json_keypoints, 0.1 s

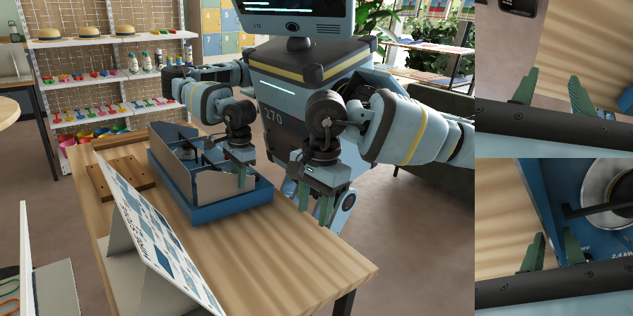R 315 72 108, 1 0 -100, -3 -100 0, 28. L 340 403 216, 0 1 -100, 6 -100 -1, 46. Base. Camera 745 779 614, -46 -76 -46, -86 52 0
{"right": {"points": [313.6, 72.3, 228.3, 315.6, 96.1, 108.3, 314.2, 48.1, 108.3]}, "left": {"points": [340.6, 401.8, 335.9, 342.4, 370.3, 215.6, 338.2, 435.8, 216.3]}, "base": [0.0, 0.0, 0.000]}

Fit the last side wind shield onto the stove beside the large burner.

{"right": {"points": [313.5, 72.4, 247.3, 315.6, 96.1, 127.2, 314.2, 48.1, 127.4]}, "left": {"points": [340.7, 401.9, 335.7, 342.4, 370.4, 215.4, 338.3, 435.9, 216.0]}}
